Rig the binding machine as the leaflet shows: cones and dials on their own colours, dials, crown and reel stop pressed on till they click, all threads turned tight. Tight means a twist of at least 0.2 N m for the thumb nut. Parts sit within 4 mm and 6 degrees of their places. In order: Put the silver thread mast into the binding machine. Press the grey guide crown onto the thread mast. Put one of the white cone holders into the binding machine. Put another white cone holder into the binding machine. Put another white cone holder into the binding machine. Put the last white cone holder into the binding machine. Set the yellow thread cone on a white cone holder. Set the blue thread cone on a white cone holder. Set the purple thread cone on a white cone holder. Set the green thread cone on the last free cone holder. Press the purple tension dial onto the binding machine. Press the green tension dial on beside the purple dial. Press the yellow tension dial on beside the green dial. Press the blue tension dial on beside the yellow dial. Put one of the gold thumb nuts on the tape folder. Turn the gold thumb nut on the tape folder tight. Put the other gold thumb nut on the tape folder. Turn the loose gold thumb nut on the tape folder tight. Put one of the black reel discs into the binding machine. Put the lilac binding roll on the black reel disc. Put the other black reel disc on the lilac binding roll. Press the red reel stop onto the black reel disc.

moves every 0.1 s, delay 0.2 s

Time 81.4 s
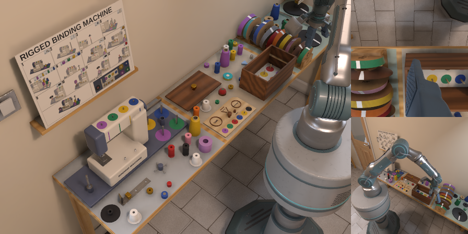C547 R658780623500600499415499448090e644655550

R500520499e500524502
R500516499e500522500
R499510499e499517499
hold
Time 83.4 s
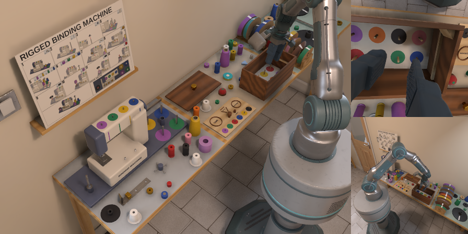C547 R609795610486599491421484441021e625665547

R433507482496496507500
R433509483497496507500
R433511483497497507500
R434513483497497507500
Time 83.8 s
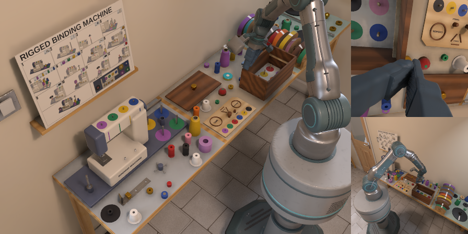C547 R581798603479597485426474438000e613667548

R434515483497496507500
R434516483497496507500
R434516483497497507500
R434516484497497507500
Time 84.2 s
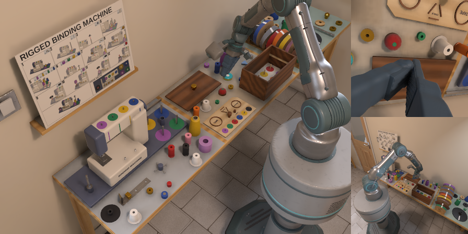C547 R554804597472594479431466436000e600673549

R434516484496497507500
R435516484496497507500
R435516484497497507500
R436515484497496507500
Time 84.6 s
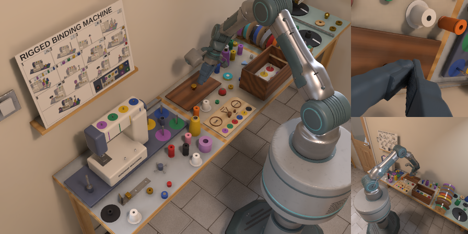C547 R524812589465590472438456435000e583686551

R440514484497497507500
R447513487498498506500
R462509491499498505500
R477505494499499504500
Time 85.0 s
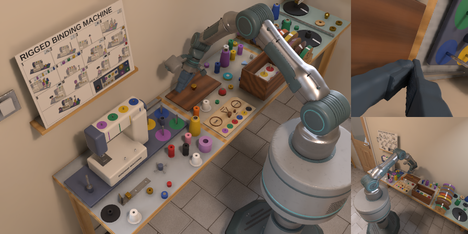C547 R502818584461586467444449434000e573696550

R490501498
R497499500500500501500
hold
hold
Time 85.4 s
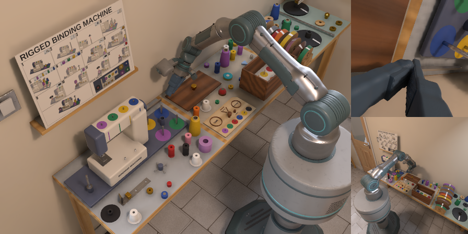C547 R493820582458584466447446434000e567703549

hold
hold
R502498499
R503497499
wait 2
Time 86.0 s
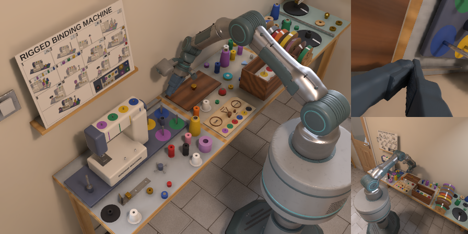C547 R493820582458584466447447434000e567703549

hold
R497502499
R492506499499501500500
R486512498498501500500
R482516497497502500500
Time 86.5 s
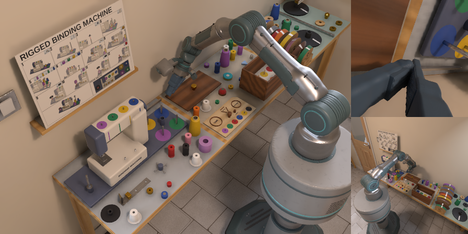C547 R492821582458584466447447434000e567703549

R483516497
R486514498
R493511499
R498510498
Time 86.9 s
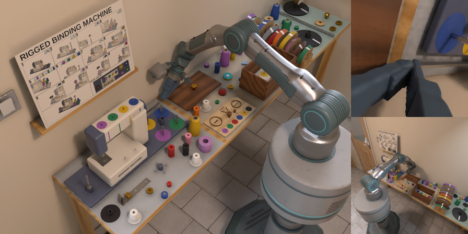C547 R484828581458583464446445437000e562714550

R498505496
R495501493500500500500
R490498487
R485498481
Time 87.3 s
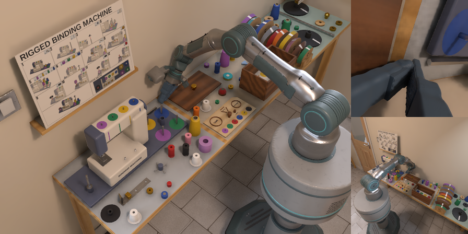C547 R482831580458583464446445437000e561717549

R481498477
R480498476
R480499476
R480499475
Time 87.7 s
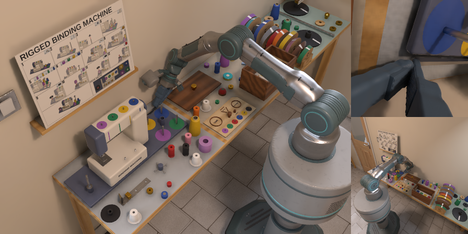C547 R476831573458583464445445437000e558717546

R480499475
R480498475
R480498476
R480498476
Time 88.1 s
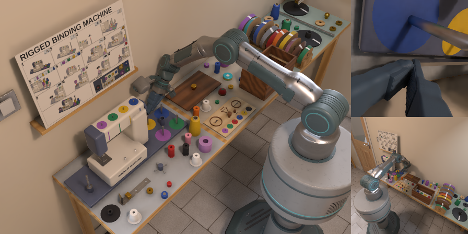C547 R467831563458583464445445437000e553717540

R480498476
R480498476
R480498475
R480498475
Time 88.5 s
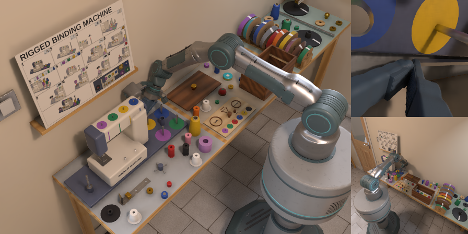C547 R457831552458583464445445437000e547718533

R480498475
R480498475
R480498476
R480498476
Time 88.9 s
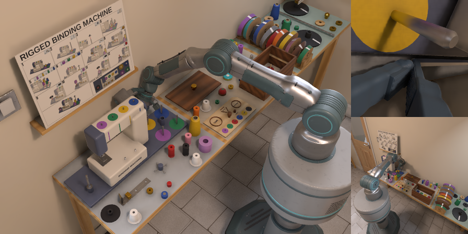C547 R448831541458583464445445437000e543721527

R481499477
R483499479
R488498484
R493497490
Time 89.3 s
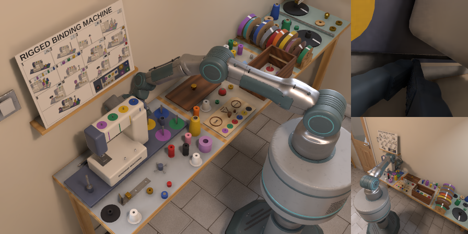C547 R441831533458583464445445437000e540723522

R498491495
R501485499
R506486505
R513492513
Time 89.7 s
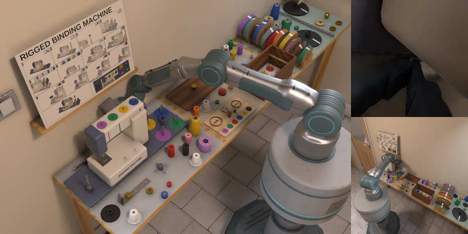C547 R438830530458583464445445437000e538725519

R523495525
R532494535
R537492539
R537491537
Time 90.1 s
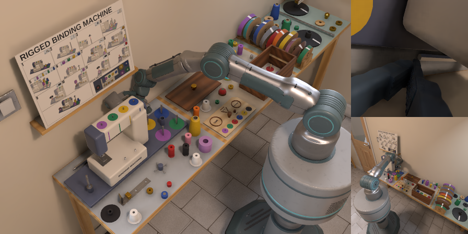C547 R444827537458583464445445437000e541719522

R528492528
R519494518
R510497507
hold
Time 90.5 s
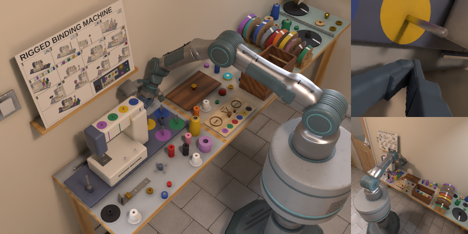C547 R457824550457583464446444437000e547713531

hold
R501498500
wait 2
R505496501500498503500
R510492503500497507500
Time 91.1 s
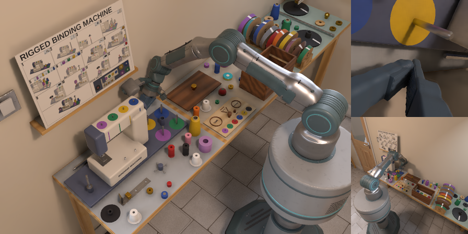C547 R458824552458583464445445437000e548712532

R519483505503494511500
R527474504507492512500
R536465495512493505500
R544462486516496495500
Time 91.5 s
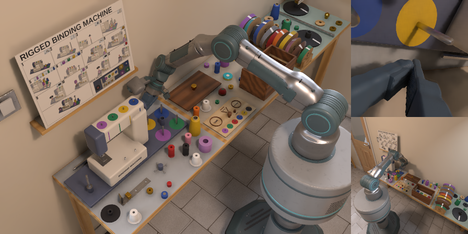C547 R463820553451579463456441432000e554702534

R551464477517500486500
R556470474516504481500
R554476474514506479500
R551479475514506479500
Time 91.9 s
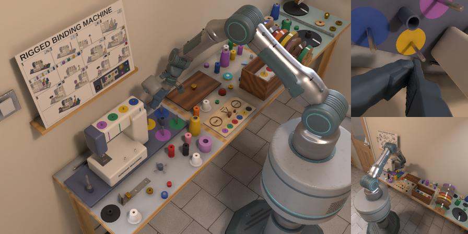C547 R479807549457587477457457421000e561682526

R547482477514506479500
R545483478513506480500
R542484479513506480500
R539485482512505482500
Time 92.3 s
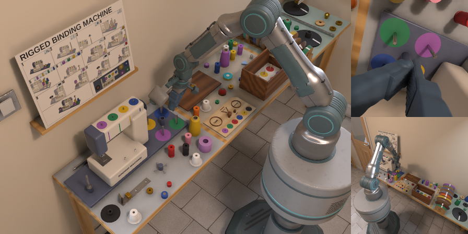C547 R500799538482598498442488420000e568664509

R529488487510504486500
R519492492506503491500
R508496496503501495500
hold
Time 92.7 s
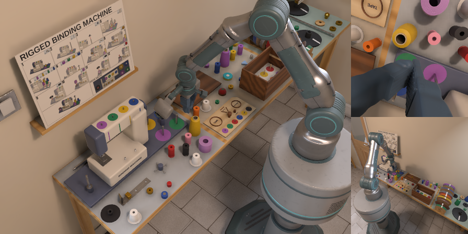C547 R515793531506599514437515424000e571659499

hold
R501498500
hold
hold
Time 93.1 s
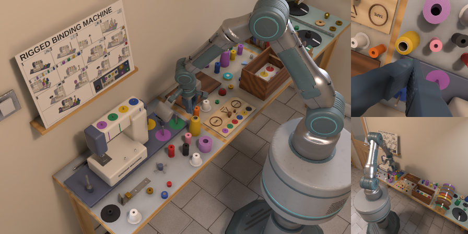C547 R517792530510598517437520425000e571659498

B500502500
B498508500
B497516500
B495526500
B493534500
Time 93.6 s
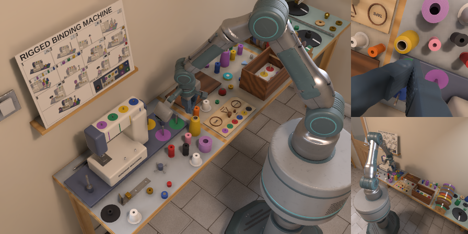C547 R515792529510598517437519425000e570659497

B491542500
B490549501
B488556501
B487562501
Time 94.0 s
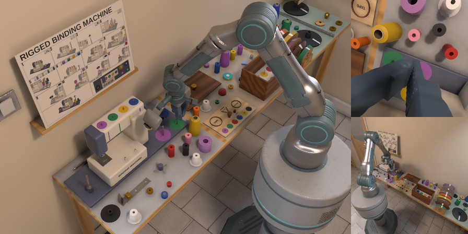C547 R502792516510598517437519425000e556659484

B486566500
B486570500
B486572500
B485573501
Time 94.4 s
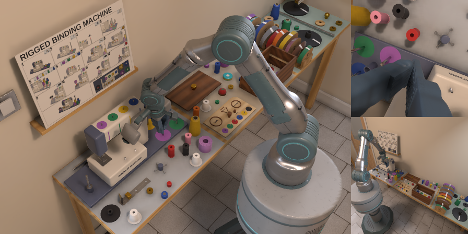C547 R482792497510598517437519425000e536659465

B485572501
B485571501
B486569501
B487566500
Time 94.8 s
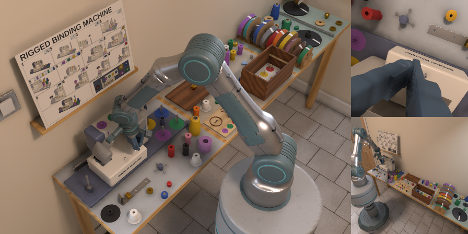C547 R462792479510598517437520425000e520659450

B488561500
B488556500
B489549501
B491542501
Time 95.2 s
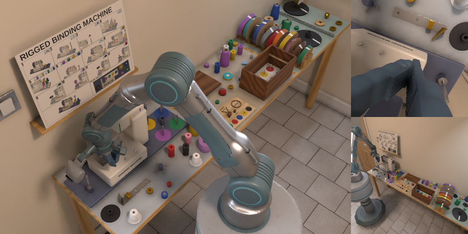C547 R442792460510598517437520425000e499659431

B494534500
B495525500
B497516500
B498507500
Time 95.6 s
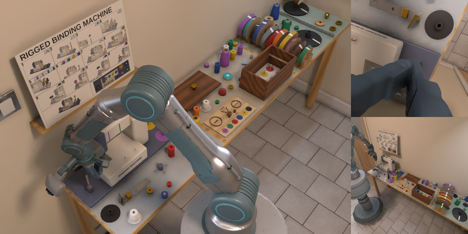C547 R430792449510598517437520425000e486658418

hold
hold
hold
hold
